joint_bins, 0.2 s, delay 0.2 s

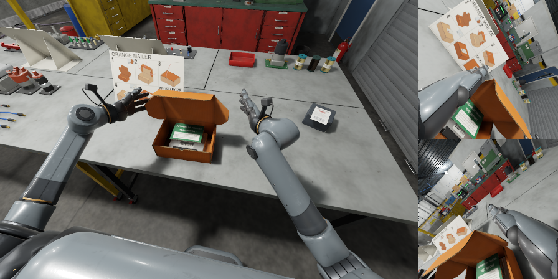R joints 13 17 -32 118 15 -48 101, 581 36 266, 23 94 -26, 93 -28 -22, 28, tips 58 103 74, 33 143 96, 6 153 102, -22 145 97. L joints -8 44 14 99 -86 45 -125, 566 317 263, 43 -90 -11, -78 -43 44, 28, tips 58 -103 74, 33 -143 97, 6 -153 101, -22 -143 97. Torso joints 764. Base. Camera 125 15 653, 61 12 -78, 19 -98 0

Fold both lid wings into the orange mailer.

130 124 116 124 112 131 156 74 128 128 128 128 128 128 128 128 128 128 128 128 128 128 128 128 128 128 128 74 128 128 128 128 128 128 128 128 128 128 127 128 128 128 128 128
